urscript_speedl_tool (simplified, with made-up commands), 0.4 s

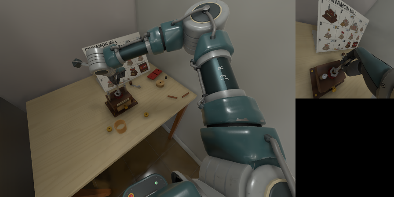R -171 393 437, -2 100 4, 11 -3 99, 0, tips 15 42 123, 25 56 126, 5 49 123, -10 43 56, -22 42 51. Base. Camera 553, 0 77 64, 100 0 0

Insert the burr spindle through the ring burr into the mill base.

speedl(in_tool([0.001, -0.017, -0.014, -0.17, 0.05, 0.00]), a=5)
rq_move(255)
set_thumb([0.000, 0.000, 0.000])
set_index([0.000, 0.000, 0.000])
set_middle([0.000, 0.000, 0.000])
set_ring([0.000, 0.000, 0.000])
set_little([0.000, 0.000, 0.000])
set_base([0.000, 0.000, 0.000])
